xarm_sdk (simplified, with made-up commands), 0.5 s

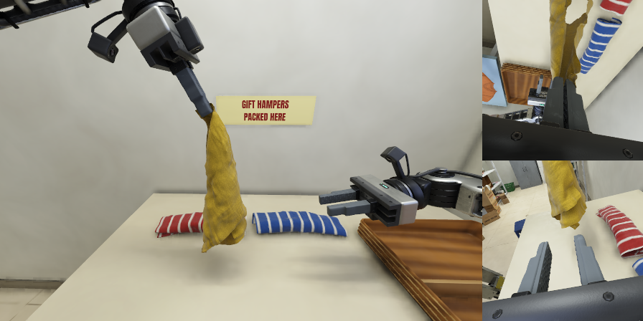R 419 -186 243, 3 98 -20, 100 -3 0, 28. L 426 63 437, 7 -44 -90, 100 0 7, 2. Base. Head 0 20. Camera 133 0 447, 94 0 -34, 0 -100 0
right.set_servo_cartesian([419.2, -186.4, 243.3, -179.4, -78.3, 87.8])
right.set_gripper_position(218)
left.set_servo_cartesian([426.2, 63.1, 436.5, 175.3, 26.1, 88.1])
left.set_gripper_position(14)
base.move(0.0, 0.0, 0.0)
head.move(-0.1, 20.1)

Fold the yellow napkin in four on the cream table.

right.set_servo_cartesian([418.9, -186.6, 235.6, -179.1, -79.9, 87.3])
left.set_servo_cartesian([425.6, 62.2, 440.8, 175.0, 25.2, 88.0])
left.set_gripper_position(0)
